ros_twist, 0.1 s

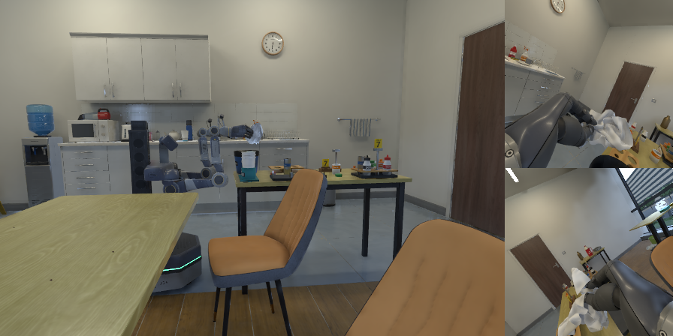R 578 -238 1020, 86 47 -21, 51 -82 24, 0, tips 15 40 125, 20 52 126, 4 50 126, -13 47 122, -27 49 110. L 537 105 1006, 86 -40 -32, -51 -77 -38, 0, tips 12 -44 122, 22 -51 126, 4 -54 125, -12 -47 121, -28 -49 109. Base. Camera 91 -2030 1022, 26 96 -13, 96 -27 -1

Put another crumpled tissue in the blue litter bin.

right_twist: {linear: {x: 0.000, y: 0.000, z: 0.000}, angular: {x: 0.00, y: 0.00, z: 0.00}}
right_gripper: {position: 0.000}
right_thumb: {thumb_x: 0.000, thumb_y: 0.000, thumb_z: 0.000}
right_index: {index_x: 0.000, index_y: 0.000, index_z: 0.000}
right_middle: {middle_x: 0.000, middle_y: 0.000, middle_z: 0.000}
right_ring: {ring_x: 0.000, ring_y: 0.000, ring_z: 0.000}
right_little: {little_x: 0.000, little_y: 0.000, little_z: 0.000}
left_twist: {linear: {x: 0.096, y: -0.175, z: -0.035}, angular: {x: 0.54, y: 0.15, z: -0.44}}
left_gripper: {position: 0.000}
left_thumb: {thumb_x: 0.000, thumb_y: 0.000, thumb_z: 0.000}
left_index: {index_x: 0.000, index_y: 0.000, index_z: 0.000}
left_middle: {middle_x: 0.000, middle_y: 0.000, middle_z: 0.000}
left_ring: {ring_x: 0.000, ring_y: 0.000, ring_z: 0.000}
left_little: {little_x: 0.000, little_y: 0.000, little_z: 0.000}
cmd_vel: {linear: {x: 0.000, y: 0.000}, angular: {z: 0.00}}
